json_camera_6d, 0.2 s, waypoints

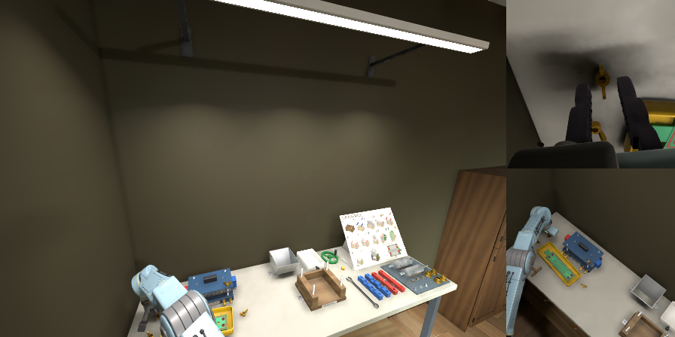R -411 597 717, -8 92 38, 91 -9 40, 24. Base. Camera 773, 0 -98 -21
{"arm": {"position": [-0.411, 0.597, 0.717], "rotation": [-0.405, -0.381, 0.831, 0.911, -0.090, 0.403], "gripper": 0.024}, "base": [0.000, 0.000, 0.000]}

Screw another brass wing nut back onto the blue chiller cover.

{"arm": {"position": [-0.410, 0.605, 0.718], "rotation": [-0.447, -0.376, 0.811, 0.890, -0.099, 0.445], "gripper": 0.024}, "base": [0.000, 0.000, 0.000]}
